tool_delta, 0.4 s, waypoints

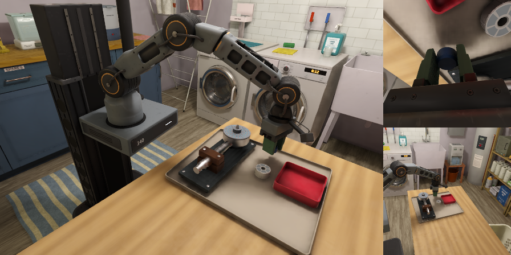R 266 413 575, 0 100 -1, -80 0 -60, 31. Base. Camera 468, 1 52 86, 100 -2 0

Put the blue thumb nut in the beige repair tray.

R500501537500500500495 B500500500
